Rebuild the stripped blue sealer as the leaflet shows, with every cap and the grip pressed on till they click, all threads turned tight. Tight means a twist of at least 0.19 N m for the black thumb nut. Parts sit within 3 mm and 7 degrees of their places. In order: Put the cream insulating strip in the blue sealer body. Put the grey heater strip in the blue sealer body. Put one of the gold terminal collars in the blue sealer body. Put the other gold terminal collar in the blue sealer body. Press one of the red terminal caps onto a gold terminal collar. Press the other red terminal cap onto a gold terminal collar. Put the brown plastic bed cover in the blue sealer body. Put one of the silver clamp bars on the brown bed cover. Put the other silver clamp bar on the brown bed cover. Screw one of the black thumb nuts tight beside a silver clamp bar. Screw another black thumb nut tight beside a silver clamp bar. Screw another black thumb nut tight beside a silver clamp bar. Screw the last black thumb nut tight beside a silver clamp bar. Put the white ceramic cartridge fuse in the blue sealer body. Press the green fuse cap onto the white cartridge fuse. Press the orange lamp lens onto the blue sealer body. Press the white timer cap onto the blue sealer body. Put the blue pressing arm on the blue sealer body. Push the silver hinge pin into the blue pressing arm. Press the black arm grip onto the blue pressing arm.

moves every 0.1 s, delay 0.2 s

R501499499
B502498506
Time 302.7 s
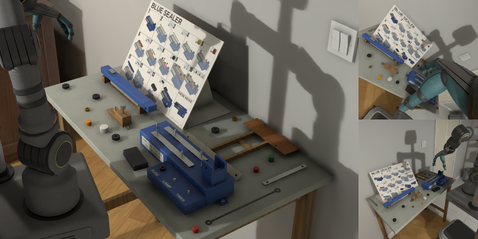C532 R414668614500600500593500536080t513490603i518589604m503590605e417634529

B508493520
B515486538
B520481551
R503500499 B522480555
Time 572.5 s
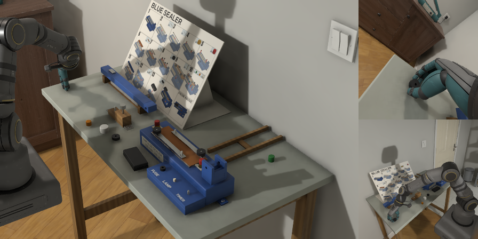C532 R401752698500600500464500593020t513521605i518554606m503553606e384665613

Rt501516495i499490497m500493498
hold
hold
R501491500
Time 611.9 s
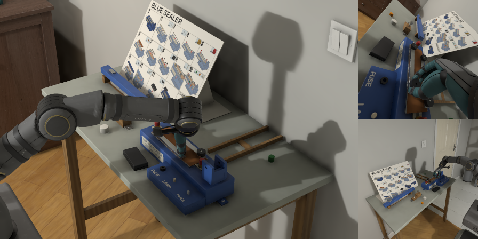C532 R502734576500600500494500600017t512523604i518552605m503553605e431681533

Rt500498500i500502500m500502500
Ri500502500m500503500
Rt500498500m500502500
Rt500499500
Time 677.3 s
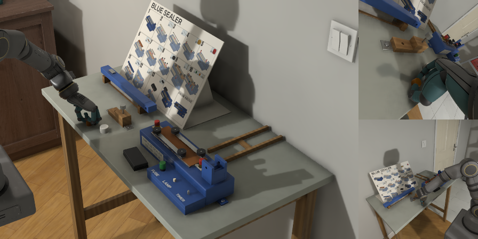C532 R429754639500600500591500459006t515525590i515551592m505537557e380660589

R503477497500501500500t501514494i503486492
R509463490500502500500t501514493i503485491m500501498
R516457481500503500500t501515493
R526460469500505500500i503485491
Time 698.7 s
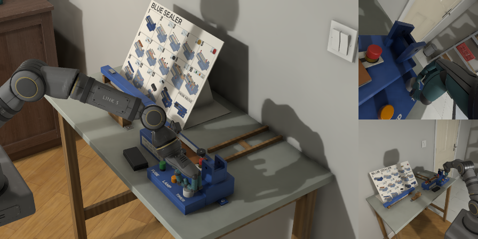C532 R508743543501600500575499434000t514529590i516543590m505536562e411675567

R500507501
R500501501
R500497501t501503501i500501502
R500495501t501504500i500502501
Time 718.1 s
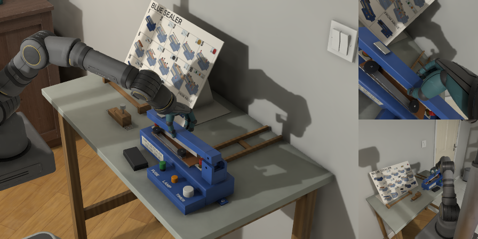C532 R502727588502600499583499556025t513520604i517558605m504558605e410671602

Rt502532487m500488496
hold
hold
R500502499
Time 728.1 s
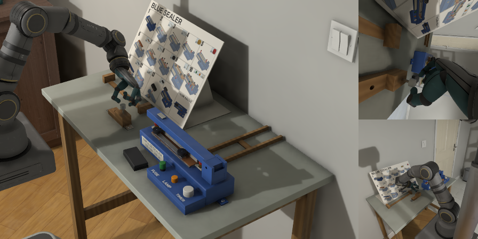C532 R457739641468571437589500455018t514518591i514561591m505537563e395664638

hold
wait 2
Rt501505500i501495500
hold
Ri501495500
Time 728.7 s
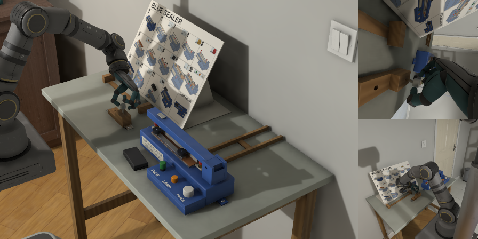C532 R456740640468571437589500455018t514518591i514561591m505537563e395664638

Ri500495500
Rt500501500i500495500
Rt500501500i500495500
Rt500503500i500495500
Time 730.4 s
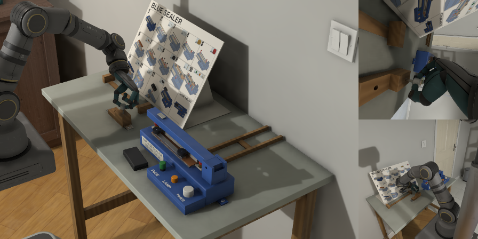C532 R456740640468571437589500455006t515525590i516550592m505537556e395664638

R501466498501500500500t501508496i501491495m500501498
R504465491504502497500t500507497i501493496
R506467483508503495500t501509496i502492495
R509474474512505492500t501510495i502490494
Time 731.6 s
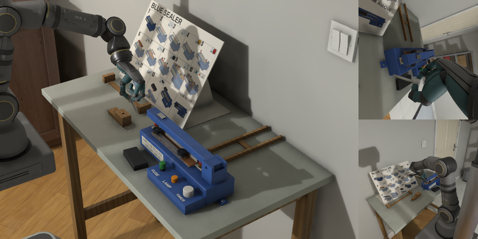C532 R466721617479592468581498442006t515525591i515550592m505538552e381656621

R521499441517508487500t501511495i502489494
R521499441517508487500t501513494i502488493
R521499442517508487500t502514493i503487492
R520499442517508487500t501515492i503486491
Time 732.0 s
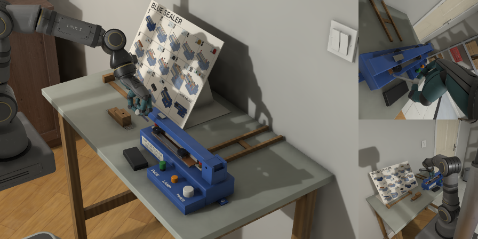C532 R473721598491599490575501434006t515525591i515550592m505538552e380656616

R520499441517508487500
R521500441517509487500
R521500441517509487500
R521501443518508487500
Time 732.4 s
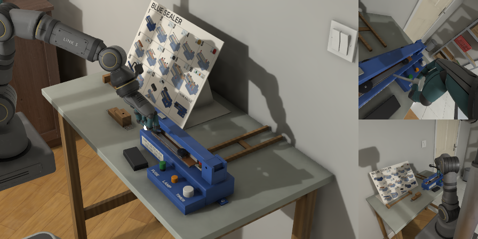C532 R482721577507599514568506427006t515525591i515550592m505538552e388657613

R520502444518508487500
R518503448518508487500
R517505452517508487500
R514508458517508487500
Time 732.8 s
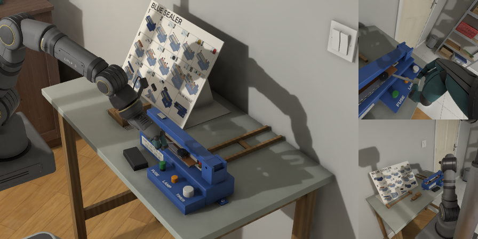C532 R488721560521593530562512423006t515525590i515550592m505538552e396661607

R513511462517508488500
R512518467516507489500
R511523471514506490500
R509523481510505492500
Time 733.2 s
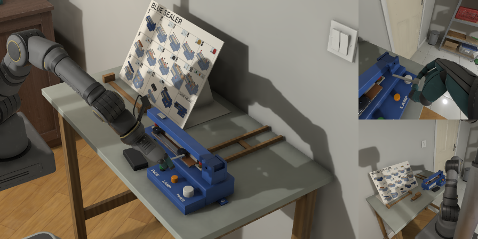C532 R494724545537581546557519420006t515525590i515550592m505538552e403668595

R508519491507504494500t502514493i503487492
R513512503t501513494i502488493
R520507512502501498500t501508497i502492496
R523502515t501507497i502493496
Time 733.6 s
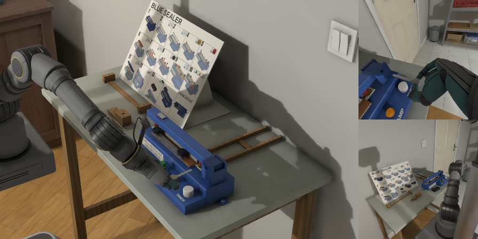C532 R498731537547570554554525420006t515525590i515550592m505538552e406674587

R520500514i501493496
R513500509
hold
hold
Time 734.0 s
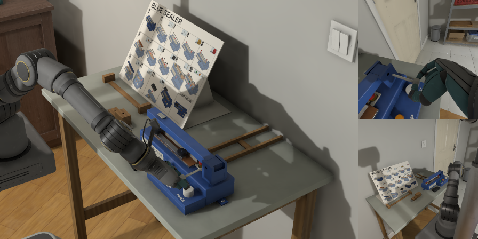C532 R505732542549568555554526420006t515525591i515550592m505538552e410677588

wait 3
R500499501
hold
R499500501
R499500501
hold
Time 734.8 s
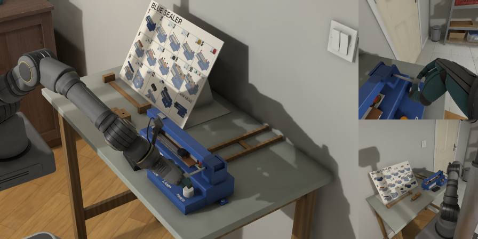C532 R506732542549568554554526420006t515525591i515550592m505538552e410677588

hold
R502499501498499503500
R503499501497498505500
hold
R502499501
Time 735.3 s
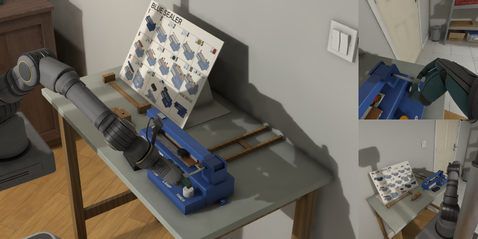C532 R506732542548569554554526420006t515525591i515550592m505538552e410677588

R501499501499500501500
R501499501
hold
hold
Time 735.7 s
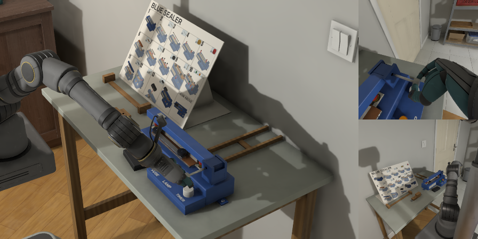C532 R506732543545572553554526420006t515525591i515550592m505538552e411678589

hold
hold
R501500501
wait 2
R501500501
R501500501
R502500501
R502500502
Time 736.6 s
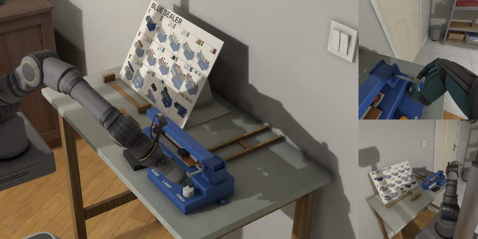C532 R507732543545572553554526420006t515525591i515550592m505538552e412678589

R502500502
hold
R502499501
R502499501
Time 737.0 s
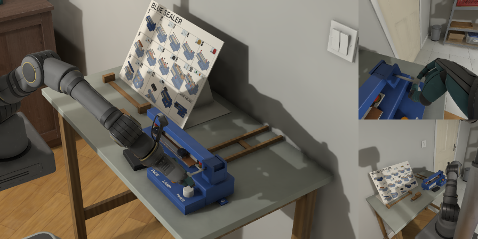C532 R507732543545572553554526420006t515525591i515550592m505538552e412678589

R502500502
R502500502
R502500502
R503499502
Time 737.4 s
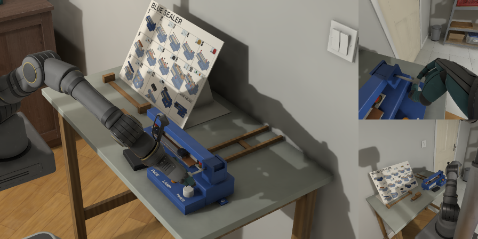C532 R508732543545572553554526420006t515525591i515550592m505538552e412679589

R503499502
R503500502
R503500503
R504500503
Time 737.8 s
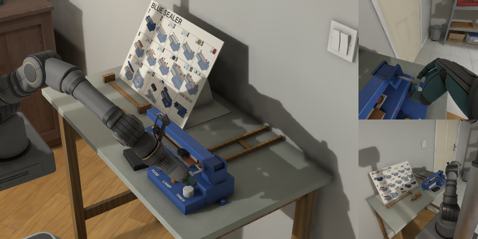C532 R509732544545572553554526420006t515525591i515550592m505538552e413679589

R505499504
R506500504
R506500504
R506499504
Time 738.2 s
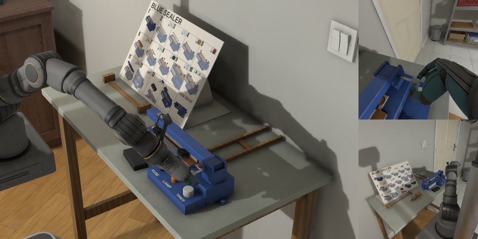C532 R510732545545572553554526420006t515525591i515550592m505538552e413680590

R505499504
R505499504
R505500504
R506500504
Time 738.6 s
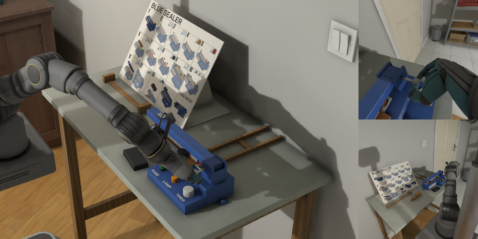C532 R512732546545572553554526420006t515525591i515550592m505538552e414680590

R506500504
R506499504t500506498
R506499504
R506500504
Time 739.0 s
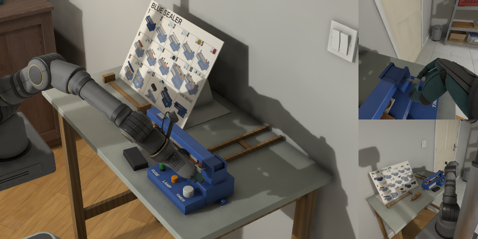C532 R514732547545572553554526420006t515525591i515550592m505538552e416682590

R506500504
R505500504
R505500504
R506500504
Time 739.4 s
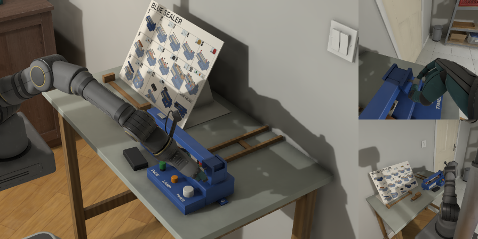C532 R516732549545572553554525420006t515525591i515550592m505538552e416682591

R506499505
R506499505
hold
R503500502
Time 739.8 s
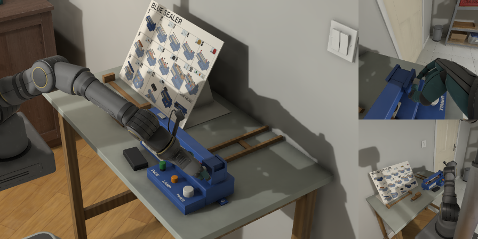C532 R517732550545572553554526420006t515525591i515550592m505538552e417684591

hold
Rt501507497i502492496
Rt501509496i502491495
Rt501511495i502489494
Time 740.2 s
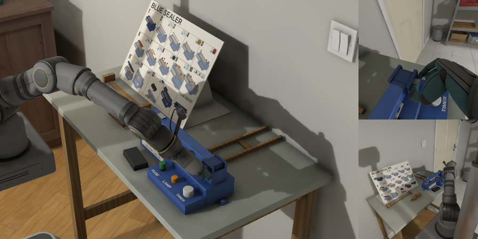C532 R518732550545572553554526420006t514525591i515550592m505538552e418684591

R501500501t501512494i502488493
hold
R500500501
hold
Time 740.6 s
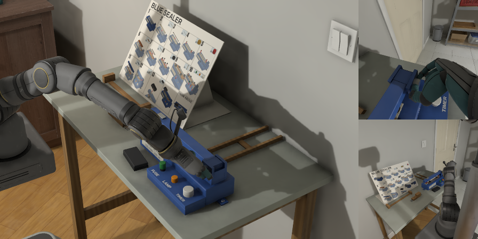C532 R518732550545572553554526420006t514525591i515550592m505538552e418684591

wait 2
Rt501508497i501492496
Rt500501500i500499500
Rt500499500i500501500
Rt500498500i500502500
Rt500497500i500502500
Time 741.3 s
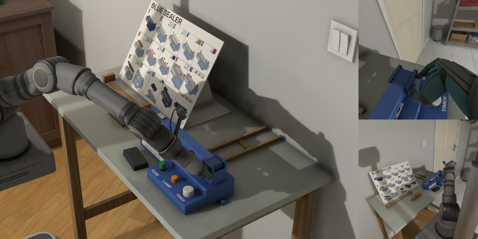C532 R518732550545572553554526420006t514525591i515550592m505538552e418684591

Rt500497500i500503500
Rt499493500i499509500m500499503
Ri499510500m500499506
Rt500497500i499509500m500498506
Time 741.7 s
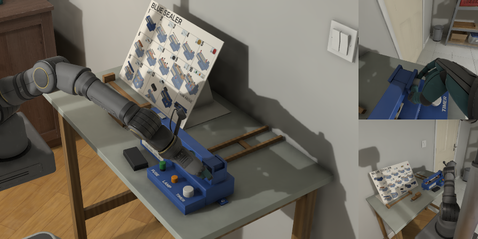C532 R518732550545572553554526420010t514522591i515552592m505538552e418684591

Rt500501500i499503500m500499506
Ri500499500m500500504
Rt500504499i500496499m500501503
Rt501510497i501490496m500501499
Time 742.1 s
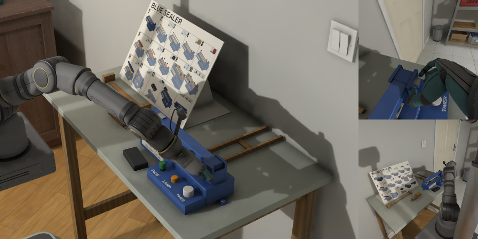C532 R518732551545572553554526420019t513517591i514563592m505536559e418684591

Rt501500500i500499500m500500501
hold
hold
R498494498
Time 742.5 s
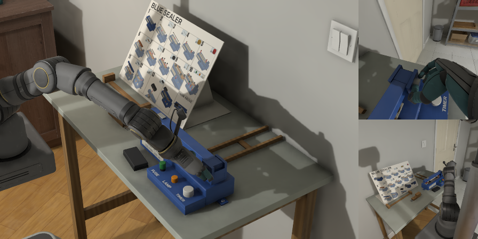C532 R518732551545572553554526420010t514524589i515556590m505537561e418684591

R496489496t500499500
R495487495
R496488495
hold
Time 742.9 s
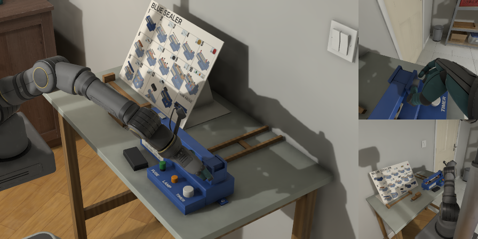C532 R518731550545572553554526420016t514519590i514560591m505536562e417684591

hold
hold
hold
Rt500500501i500501502m500500501
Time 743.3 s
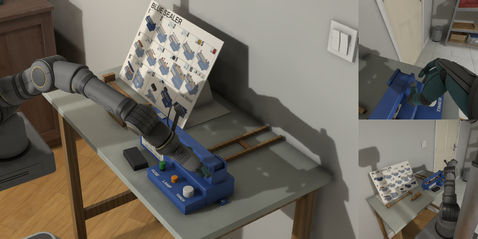C532 R517728549545572553554526420016t514519590i514560591m505536562e417683591

Rt500495507i500507508m499501510
Rt500485513i501518513m499509527
Rt500476512i502522511m498534539
Rt500476506i504518505m499550532
Rt499485501i502511500m499544516
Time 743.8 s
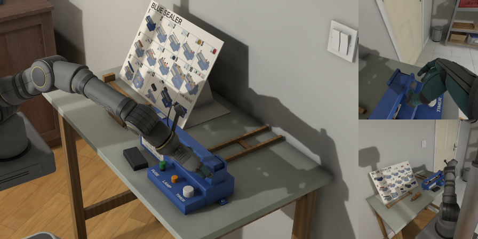C532 R517728549545572553554526420034t514510600i514573603m504539581e417683591

Ri502505499m500521502
Rt499498499m500509499
hold
R500495501499498500500t499505501i500494501m500495500
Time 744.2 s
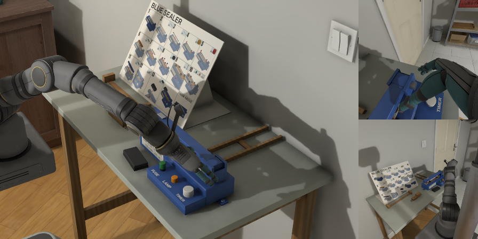C532 R517728549545572553554526420080t513491604i517588605m503586606e417683591

R499486501498495500500t499511501i500488501m500488500
R496477501495491499500t500515501i500487500
R490470503492487499500t500508501i500495500m500498500
R483469505490484499500t500508500i500497500m500498500
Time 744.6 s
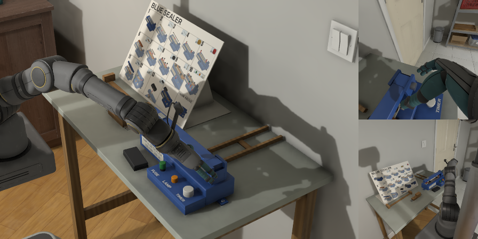C532 R517726549543573553557524421069t513497605i517579606m503580605e417683590

R476473507489482499500t500501500i500498500m500498500
R468479509489481499500t500502500i500497500m500495500
R461485511489480498500i501500500m500499500
R456491513488480499500t500512499i500494500m500497499
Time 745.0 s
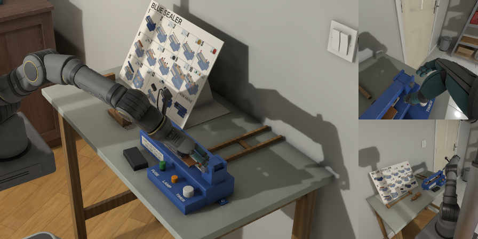C532 R509716550533579551573513432057t513505605i517574605m503576605e410676591

R453495516488480499500t500500499i500499500m500498500
R453498520488480499500t500506500i500495500m500496500
R456499525488480499500t500495500i500502500m500499500
R460499530488480499500t500496500
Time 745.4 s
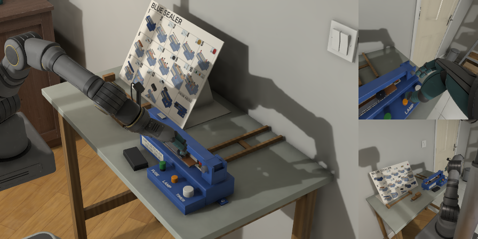C532 R495713554525585547585504448049t513510604i518571606m503573605e402668593

R465499535488480500500
R470499540489480500500
R475500546489480500500
R479503548488480499500
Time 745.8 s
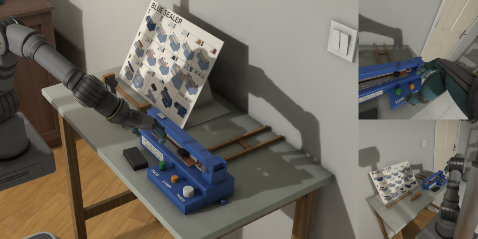C532 R480713566515591538596496471053t513507604i518572606m503573605e387659602

R482508548488480499500
R486516544488480499500
R489525536489480499500
R492531529489480499500
